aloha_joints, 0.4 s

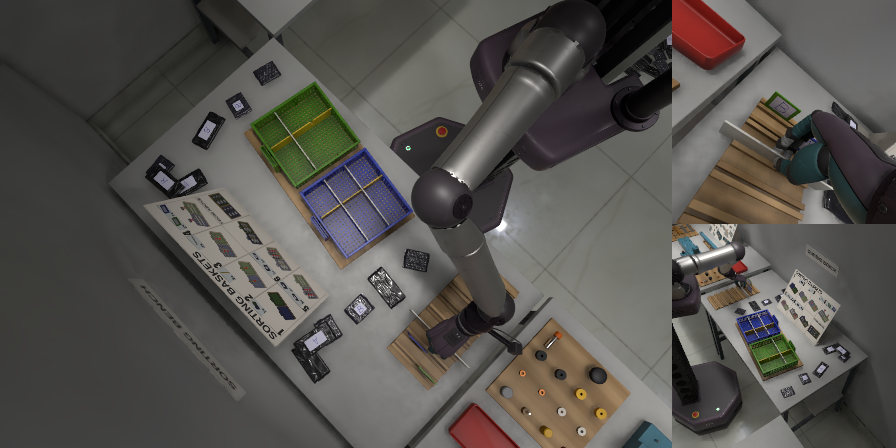R joints -25 93 45 81 46 -55 -59, 414 435 805, 0 0 -100, 95 30 0, 0, tips 15 39 124, 24 52 125, 6 52 125, -10 41 58, -21 41 52. Torso joints 868. Base. Camera 607 217 1972, -7 -15 -99, -89 45 0
[-0.437, 1.630, 0.780, 1.419, 0.804, -0.954, -1.037, 0.00, 0.015, 0.039, 0.124, 0.024, 0.052, 0.125, 0.006, 0.052, 0.125, -0.010, 0.041, 0.058, -0.021, 0.041, 0.052, 0.868, 0.000, 0.000, 0.000]

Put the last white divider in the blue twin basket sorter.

[-0.423, 1.573, 0.797, 1.472, 0.842, -0.970, -1.053, 0.00, 0.017, 0.057, 0.117, 0.021, 0.042, 0.122, 0.005, 0.044, 0.121, -0.011, 0.042, 0.056, -0.021, 0.042, 0.050, 0.868, 0.000, 0.000, 0.000]
